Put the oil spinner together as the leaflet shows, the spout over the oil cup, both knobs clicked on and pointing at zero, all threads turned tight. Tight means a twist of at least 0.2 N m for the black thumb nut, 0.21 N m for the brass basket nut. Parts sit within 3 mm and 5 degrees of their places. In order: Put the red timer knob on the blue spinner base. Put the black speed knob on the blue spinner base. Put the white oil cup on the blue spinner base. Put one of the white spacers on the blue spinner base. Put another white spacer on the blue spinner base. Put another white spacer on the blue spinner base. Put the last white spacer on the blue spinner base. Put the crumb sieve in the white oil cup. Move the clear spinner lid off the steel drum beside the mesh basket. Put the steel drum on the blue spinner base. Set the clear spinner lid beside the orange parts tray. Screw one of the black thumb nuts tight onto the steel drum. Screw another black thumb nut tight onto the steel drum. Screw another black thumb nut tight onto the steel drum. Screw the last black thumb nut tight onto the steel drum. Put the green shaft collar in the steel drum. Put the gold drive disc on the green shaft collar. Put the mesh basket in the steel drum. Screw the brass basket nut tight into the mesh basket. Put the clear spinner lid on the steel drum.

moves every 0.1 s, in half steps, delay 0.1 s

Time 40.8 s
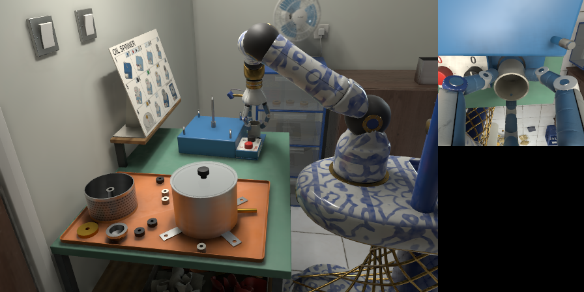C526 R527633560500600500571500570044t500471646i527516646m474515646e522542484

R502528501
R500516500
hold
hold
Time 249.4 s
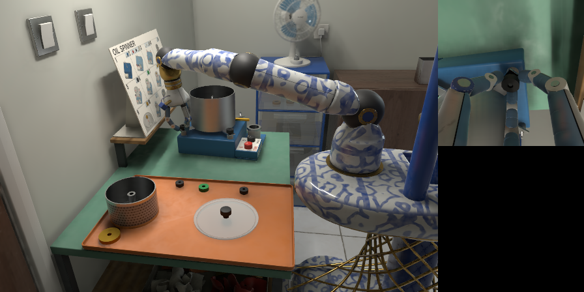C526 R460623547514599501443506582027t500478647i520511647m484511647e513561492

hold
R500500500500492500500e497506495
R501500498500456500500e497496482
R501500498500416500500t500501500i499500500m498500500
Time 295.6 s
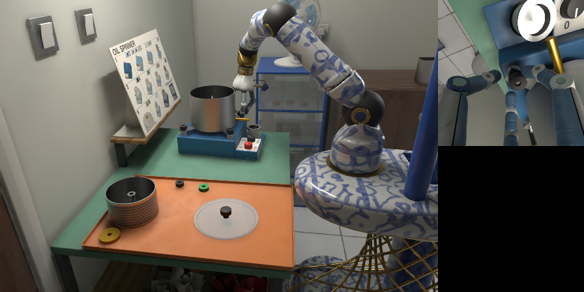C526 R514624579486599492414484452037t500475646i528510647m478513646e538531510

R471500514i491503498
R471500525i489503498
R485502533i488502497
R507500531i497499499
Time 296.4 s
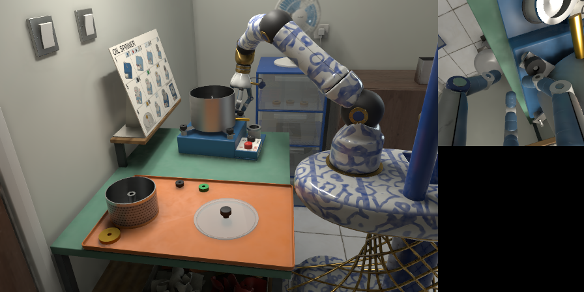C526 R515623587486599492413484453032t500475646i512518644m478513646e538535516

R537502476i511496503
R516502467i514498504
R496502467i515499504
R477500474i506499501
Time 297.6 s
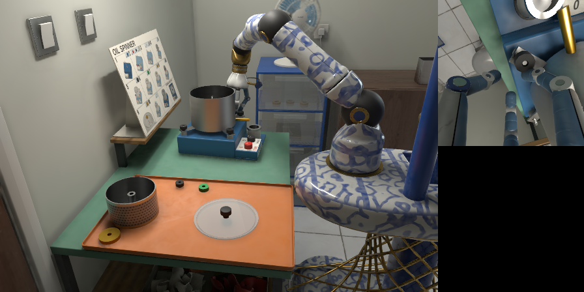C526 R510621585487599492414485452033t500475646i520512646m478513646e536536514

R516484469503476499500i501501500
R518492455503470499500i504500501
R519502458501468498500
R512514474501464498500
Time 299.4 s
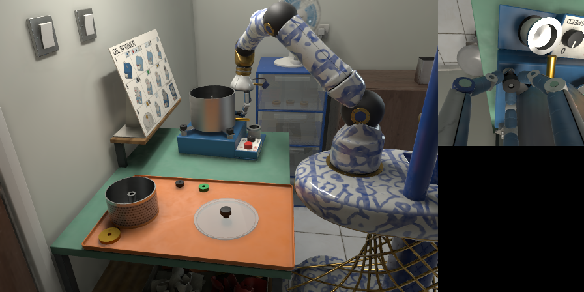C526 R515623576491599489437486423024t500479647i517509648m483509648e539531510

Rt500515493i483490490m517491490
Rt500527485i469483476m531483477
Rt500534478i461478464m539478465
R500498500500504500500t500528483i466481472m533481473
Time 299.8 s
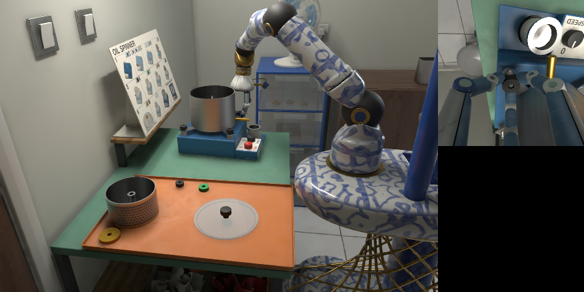C526 R515623576491599489437486423019t500482646i515508646m485508646e539531510

R498498499500522500500t500523487i471484479m529484479
R498498499500542500500t500526485i468482475m532482474
R500498500500552500500t500529482i464482470m535479470
R500498500500554500500t500530481i461483468m535477468
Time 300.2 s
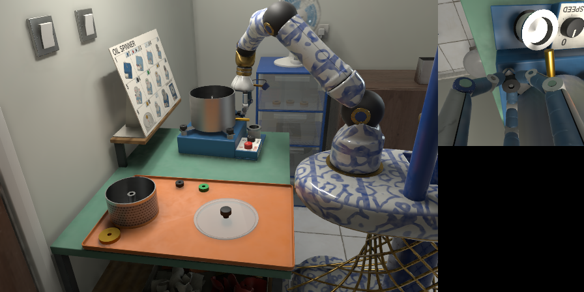C526 R515624576489599492420486442018t500482645i517505646m487511646e538530508

R501498498500554500500t500531480i459484466m534475466e489500482
R501498498500554500500i457486465m533472466
R501498498500556500500i457488466m531471467
R499496497499552502500
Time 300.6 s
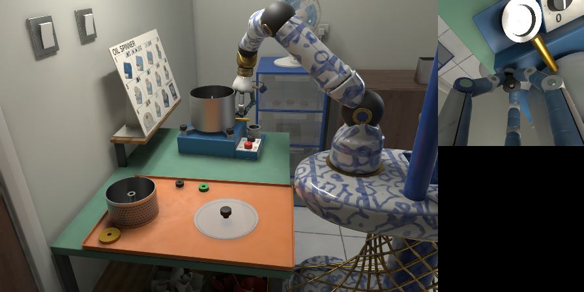C526 R515624576487599497404487477018t500483645i519501645m490513645e536530504

R499496497499532502500i455491466m530469467
R499496497499512502500i455492466m530468466
Rt501530481i454494466m529467466
Rt501530481m529466465
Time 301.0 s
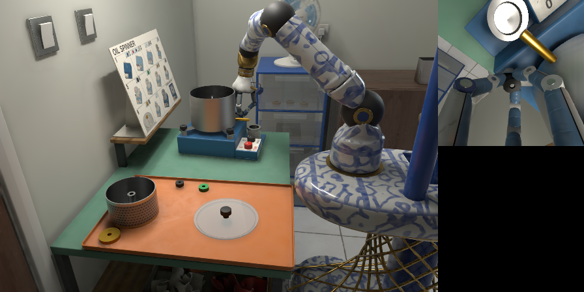C526 R515624576486599499401486491018t500483645i518501645m491514645e536530503

Rt501523487i461493474m526472473
R499498497499496502500t500508496i487496494m510490494
R499498497499492502500t500499500i500500501m500501500
Rt500499500i501501500m499501500
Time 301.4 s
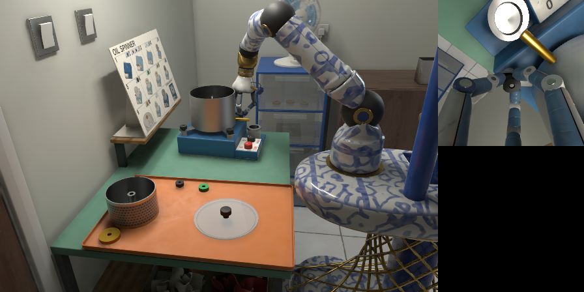C526 R515623576486599498402486488021t500481645i520501646m490514646e536530503

R501498498500496500500t500499500i501501500m499501500
R501498498500486500500t500499499i501501499m499501499
R500500500500472500500t500495500i505505500m494502500e501502509
R499500502500446500500t500493501i504508501m490501500
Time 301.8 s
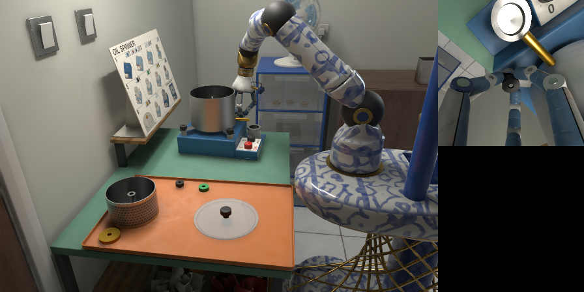C526 R515623576486599497404486477026t500478645i522502645m487516646e537530504

R499500502500422500500t500494501i502509501m491499500
R499498502500414500500t500498501i500507501m494498501e508506528
R499500502500422500500t500502500i495503500m500495500
R500500500500452500500t500504500i495500500m502496500
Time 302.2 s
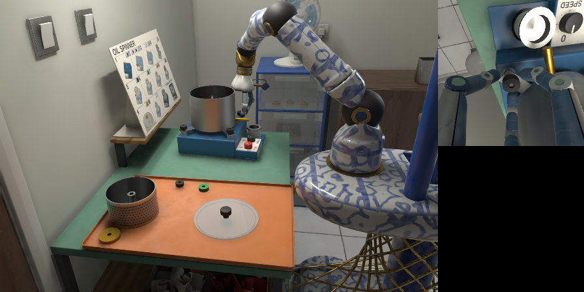C526 R514623576491599490432486428035t500474646i523512647m478514647e538531509

R500498500500482500500t500505500i495499500m504496500
Rt500504500i496498500m504498500
Rt500504500i496498500m504498500
Rt500504500i496497500m504498500
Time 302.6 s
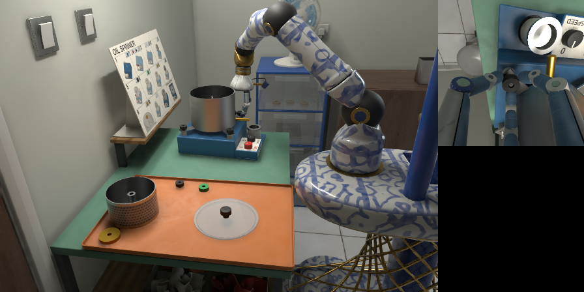C526 R514623576491599489438486423025t500479646i517510647m483510646e539531510

Rt500505500i500499500m504498500
Rt500506498i491495496m508495496
Rt500519490i476486484m524486484
Rt500528482i465480471m534480471
R500500500500502500500t500522486i471483478m528484479
R501500498500514500500t500521487m528485480
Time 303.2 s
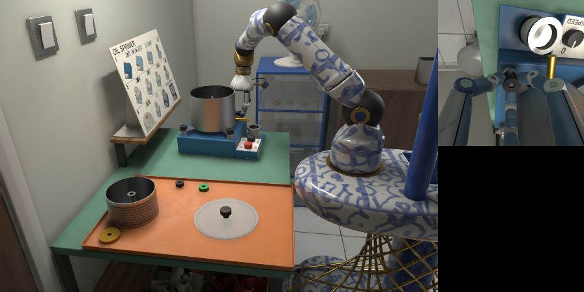C526 R515623576492599490437487423019t500482646i515510646m485508646e539531510

R501498498499524502500t500523487i470481477m530484478
R501498498497522501500t500525485i468481474m531483475
R501498498498514499500t500528483i464480470m533481472
R501498498500510500500t500530480i461480466m535479468
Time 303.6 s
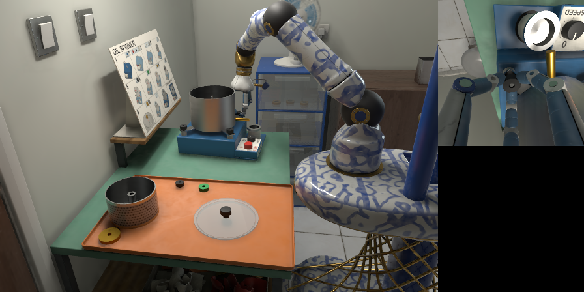C526 R514623576490599490428486433019t500482645i517508646m486509645e538531509

R501498498500508500500m534479469
R501498498500508500500t500529481
R501498496500510500500i460481467m533478469
R501498496500510500500
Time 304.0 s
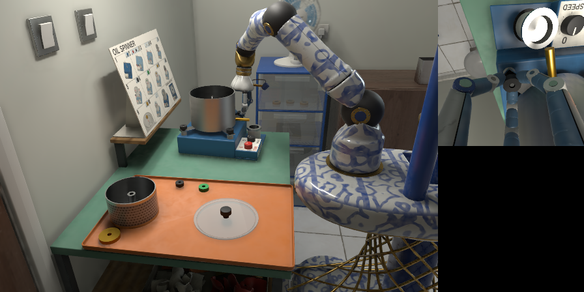C526 R514623577490599491424487437018t500483645i517507646m487510645e538530509

R501498496499510502500
R503498497499510502500
R503498497500510500500i459483466
R501498496498510499500
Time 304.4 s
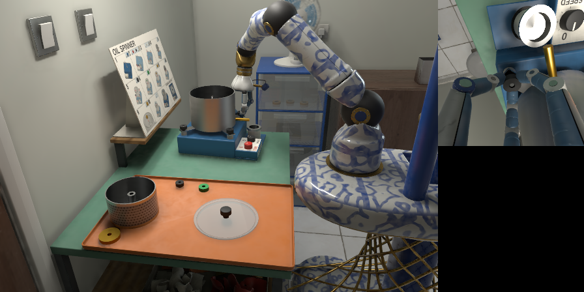C526 R514623577489599492420486442018t500483645i517507646m488510645e538530508

R501498496498510499500
R501498496500510500500
R501498496500510500500m532476469
R501498496500510500500
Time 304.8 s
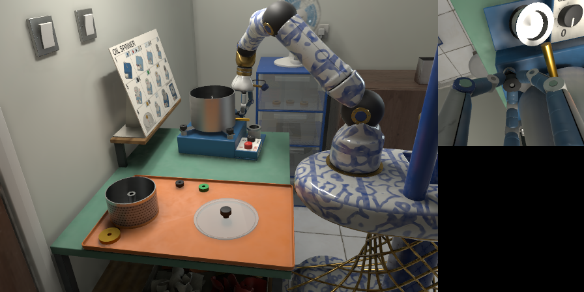C526 R514623577489599493417486446018t500483645i517507646m488510645e538530508

R501498496500510500500
R501498496500510500500e494502492
R501498496499510502500t501529481i458484466
R501498496499510502500
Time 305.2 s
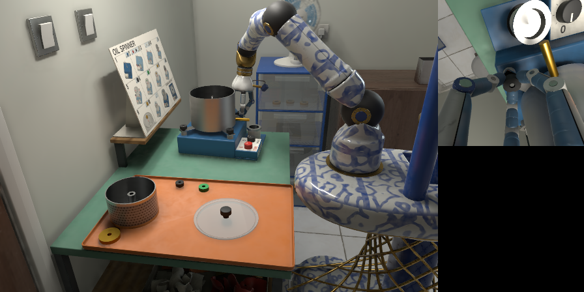C526 R514623577488599493414487451018t500483645i517507646m487510645e537530507

R501498496500510500500
R501498496500512500500
R501498496500512500500
R501498496498510499500t501529481i458485465m531475469
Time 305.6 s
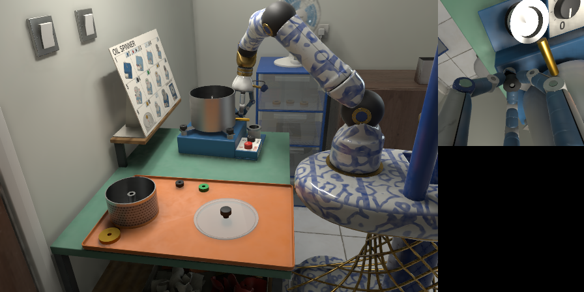C526 R515623577487599494411486457018t500483645i517507646m487510645e537530506

R501498496498510499500
R501498496500510500500
R501498496499510502500
R501498496499508502500t501529481i458485465
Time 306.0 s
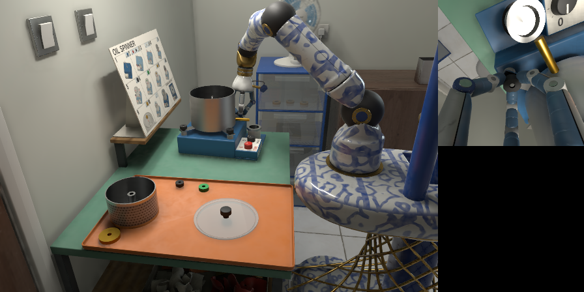C526 R515623577488599495408487462018t500483645i517508646m487509645e537530506

Rt501529481
Rt501529481
Rt501529481
Rt501528482
R499498496500506500500t501528482i457485465
R499498496500510500500t501529482
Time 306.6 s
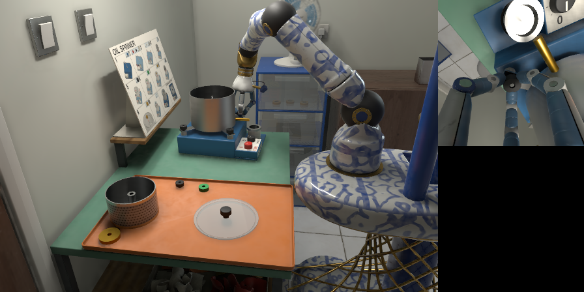C526 R515623577487599495408486464018t500483645i517508646m487509645e537530506

R499498496500510500500t502529482m532476470
R501498496498510499500t502529482i457486465
R501498496498512499500t502529482
R499498497500512500500t502528482
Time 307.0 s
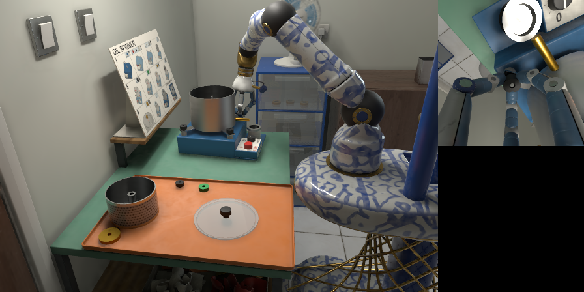C526 R515623576487599495406486469018t500483645i516509646m486508645e537530505

R499498497500512500500t502528482
R499498496500510500500t502528482
R499498497500510500500t502528482i458484464
R499498497499512502500t502528482
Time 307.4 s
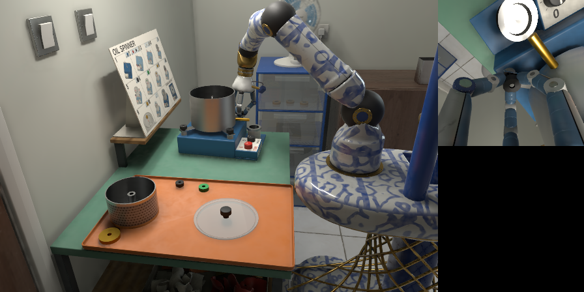C526 R515623576487599497404487475018t500483645i516509646m486507645e537530505

R499498497499512502500t502528482i458484465m533478470
R499498497500510500500t502528482
R499498496500510500500t502528482
R499498496500512500500t502528482i457485464
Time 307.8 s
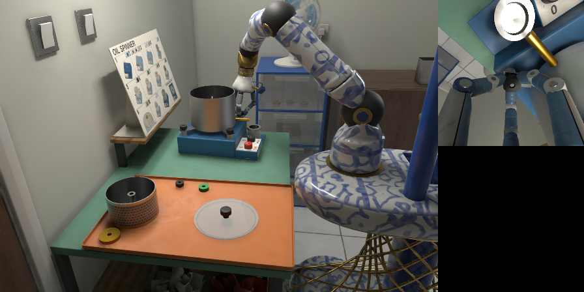C526 R515623577486599498403486481018t500483645i516508646m486508645e537530504

R499498496500512500500t502528482
R499498496498512499500t502528482
R499498497498512499500t502528482
R499498497500512500500t502528482i457486464
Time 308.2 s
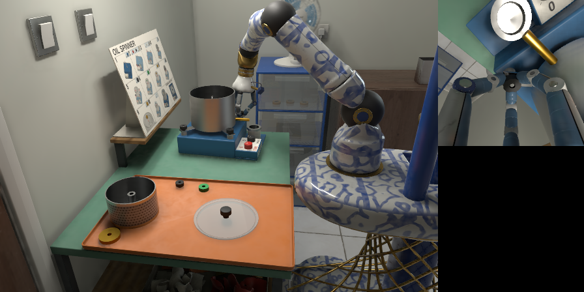C526 R515623577487599498402487487018t500483645i517508646m487509645e536530504

Rt502528482
Rt502528482
Rt502528482
Rt502528482
R499498497499502502500t502522488i463486473m526482479
R499498497499498502500t501508497i486496494m510492495e496502499
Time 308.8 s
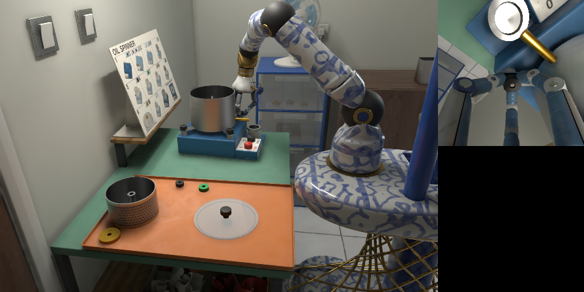C526 R515623576487599499401487490018t500483645i517508646m487509645e536530503

R499498497500494500500t500499500i500501500m499500500
R499498496500494500500t500499500i500501500m499500500
Rt500499499i500501499m499501499
Rt500499499i501502500m499501499
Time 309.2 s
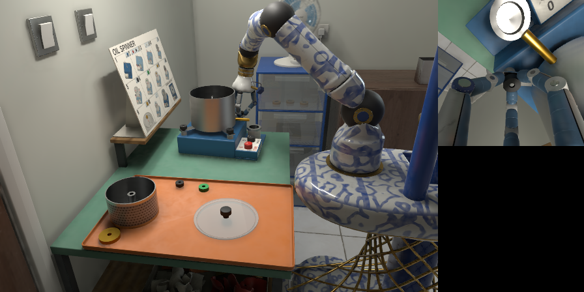C526 R515623576486599498402486486023t500480646i519508646m484510646e536530503

Rt500496500i505504500m495503500
Rt500494500i504504500m494503500
Rt500494501i503503500m494502501
R500496500t500498501m497501501
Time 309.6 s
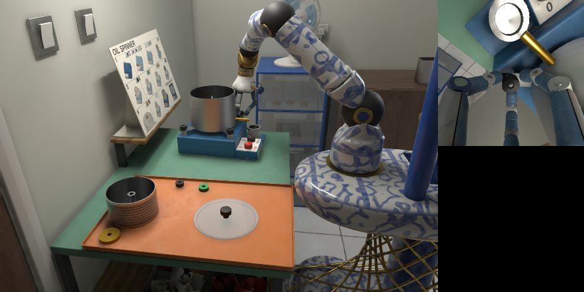C526 R515623576486599498402486486034t500475645i522512646m479513646e536530503

R500478500
R500452500
R500422500
R498400499
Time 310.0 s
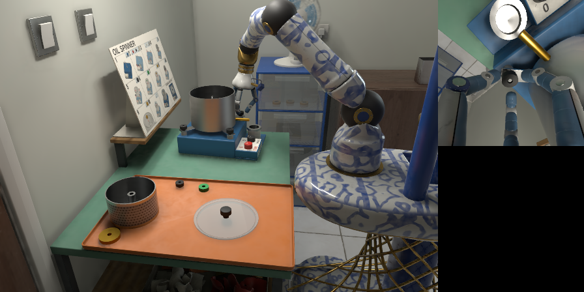C526 R515616576486599498402486486036t500474646i523513646m477514647e539526501

R499390497e524476482
R497390489m501499499e521478479
R490406463499498497500m500499500
R484426438
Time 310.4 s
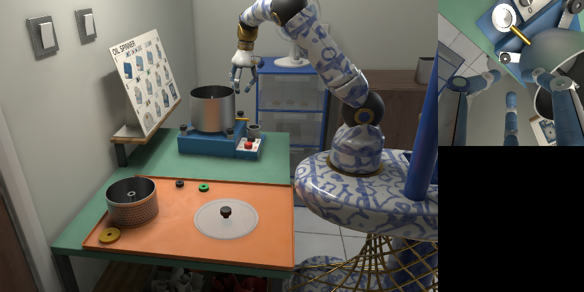C526 R514594574486599499402486486036t500474646i523513646m478513646e544520496

R476452411499498496500
R467474391500496494500
R459492382e530474424
R455506383499496496500e524482430
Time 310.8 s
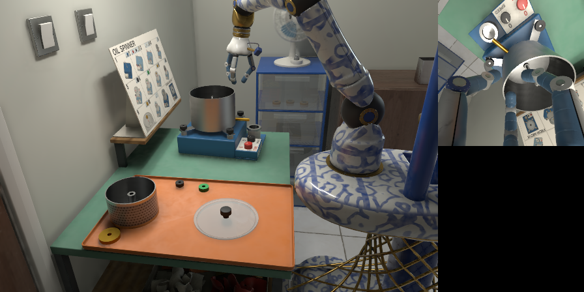C526 R508585555489599499402489484036t500474646i523513646m477513647e551513481

R452518385500496494500e517490438
R449522388500496494500e510498447
R444528392499496496500e498506451
R440532395499496496500e487512454
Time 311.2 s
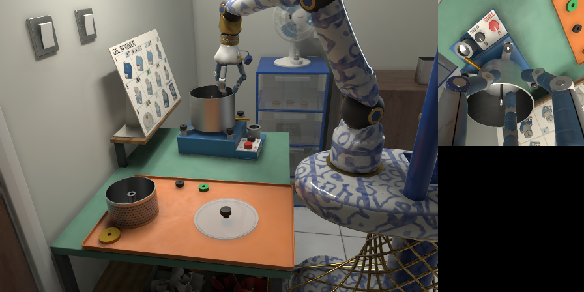C526 R498589531492600499402492482036t500474646i523513646m477513647e554513469

R437536399499496496500e476518455
R434540402499496496500e469526457
R432548408e461532458
R431554413499498497500
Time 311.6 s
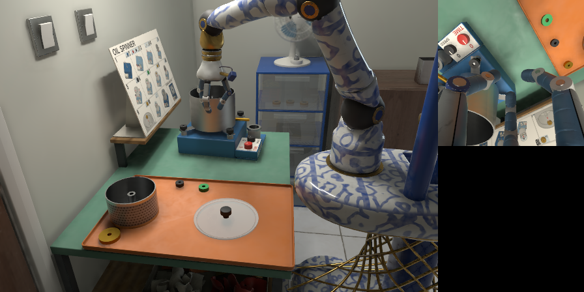C526 R484597510496600500402496479036t500474646i523513646m477513647e547518459

R431562420501496496500
R433570425
R437582432498498499500
R444592445498498499500e446562477
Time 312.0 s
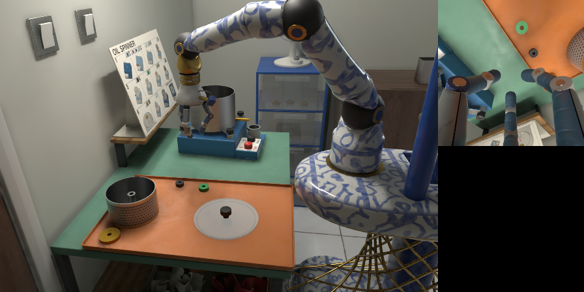C526 R470610493499600501403499477036t500474646i523513646m477513647e536528452

R456598461498498499500e452562481
R469598471500498500500
R481582486
R491562495
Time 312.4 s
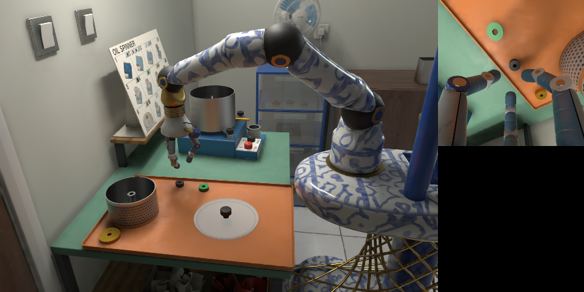C526 R461631485501600500403501476036t500474646i523513646m477513647e527541449

R498532499
hold
hold
hold
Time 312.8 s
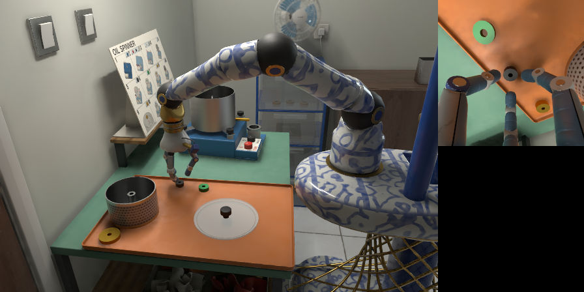C526 R460637485500600500403500476036t500474646i523513646m477513647e526542449

R499510504500492500500
R499522504500486500500
R499532504500486500500
R499534502500488500500t500502500i498499500m503499500
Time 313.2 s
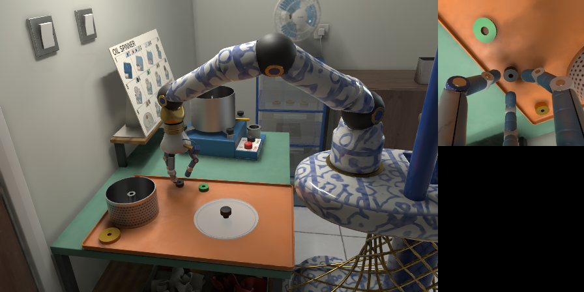C526 R460640485500600500405500470036t500474646i523513646m477513647e525544450

R499528502t500505500i496498500m505498500
R500520500m505498500
R501510503t500505500i496498500m505497500
Rt500505500i496498500m505497500
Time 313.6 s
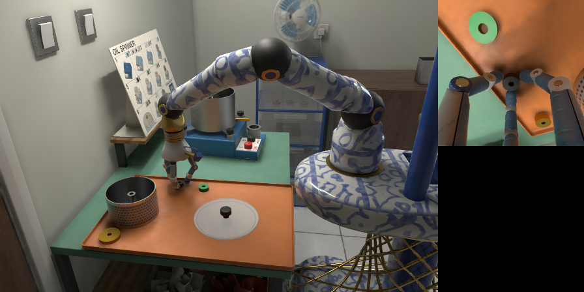C526 R460645485500600500406500466027t500479646i519511646m482511647e523545451

R500500500t500505500i496498500m504497500
Rt500499500i501500500m502498500
Rt500504498i495497498m506496497
Rt500508496i490494495m511494494
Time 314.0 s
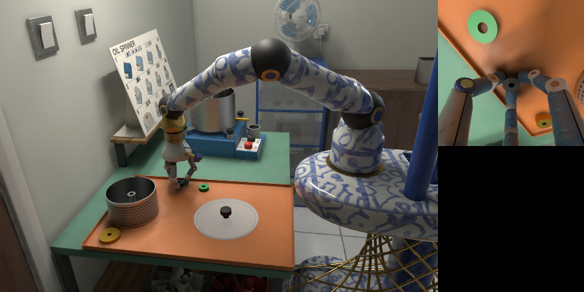C526 R460645486500600500406500466024t500480647i518510647m484510647e523545451

R502498501t500512495i486492493m515492492
R501484503498498499500m513492493e503496497
R501464504498494499500
R500440515500480500500
